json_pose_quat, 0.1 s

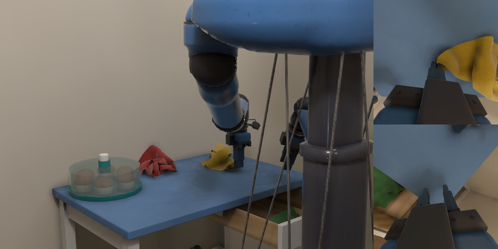R 356 -300 876, 40 0 -92, 79 -50 34, 36. L 528 -229 847, 0 0 -100, 99 -13 0, 2. Base. Camera -984 1012 1401, 81 -55 -20, -56 -83 -3
{"right": {"position": [0.356, -0.300, 0.876], "rotation": [0.101, 0.848, 0.489, 0.177], "gripper": 0.036}, "left": {"position": [0.528, -0.229, 0.847], "rotation": [0.000, 0.753, 0.658, -0.001], "gripper": 0.002}, "base": [0.000, 0.000, 0.000]}

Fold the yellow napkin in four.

{"left": {"position": [0.523, -0.216, 0.864], "rotation": [0.001, 0.802, 0.598, 0.006], "gripper": 0.003}}
